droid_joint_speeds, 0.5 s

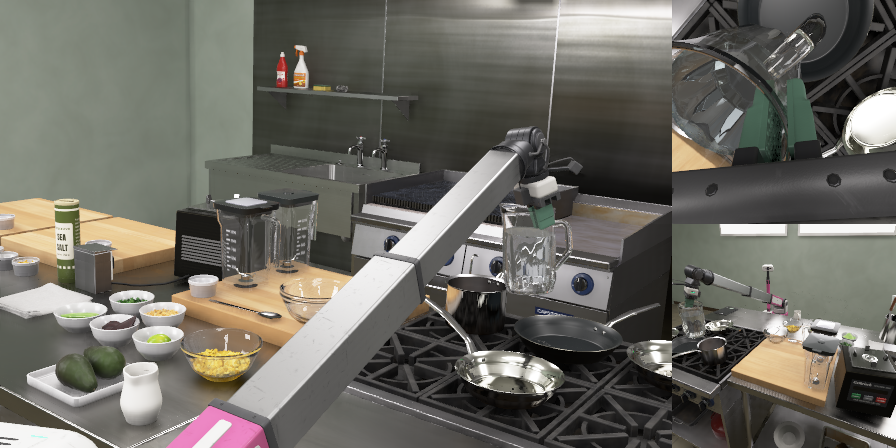R joints 89 112 392 404 -12 -96 29, -67 -1295 300, -21 -27 -94, -86 51 5, 9. Camera -754 359 655, 60 -77 -21, -79 -62 3

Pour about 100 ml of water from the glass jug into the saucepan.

[0.00, 0.00, 0.000, 0.000, 0.00, 0.00, 0.00, 1.00]
